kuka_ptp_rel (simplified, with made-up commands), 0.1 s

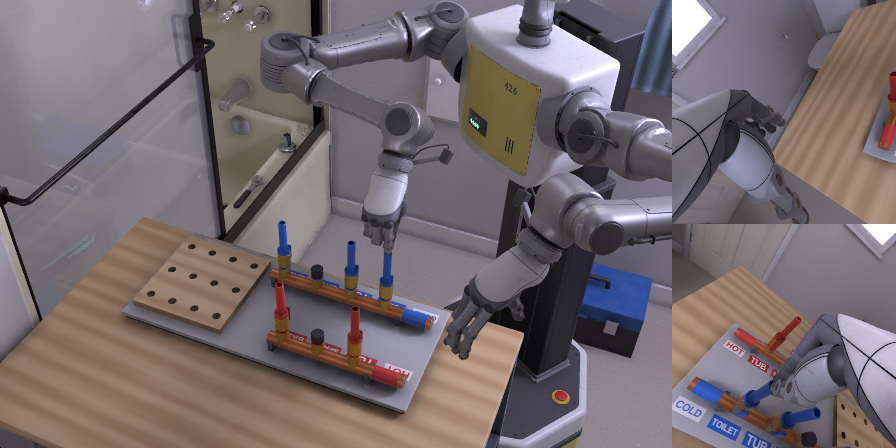R joints 89 28 -77 126 52 -81 86, 489 140 210, 0 0 -100, 82 57 0, 0, tips 17 43 135, 19 55 136, 7 49 67, -11 47 59. L joints 22 107 -12 106 -83 59 -159, 525 457 304, 0 0 -100, -100 0 0, 104, tips 9 10 133, 25 -112 135, 6 -113 135, -11 -113 131. Torso joints 702. Base. Camera 1162 1071 1230, -39 -66 -64, -86 52 0

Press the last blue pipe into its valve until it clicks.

R: PTP_REL {A1 -0.49, A2 -0.22, A3 -0.46, A4 -0.14, A5 -0.73, A6 0.13, A7 0.07}
R: GRIP(0.4)
R: SET_thumb({thumb_x 0.2, thumb_y 1.5, thumb_z -0.5})
R: SET_index({index_x -0.2, index_y -1.0, index_z -0.5})
R: SET_middle({middle_x 0.0, middle_y 0.2, middle_z 1.2})
R: SET_ring({ring_x 0.0, ring_y -0.5, ring_z 1.3})
L: PTP_REL {A1 0.21, A2 -0.31, A3 0.00, A4 -0.09, A5 -0.23, A6 0.31, A7 0.01}
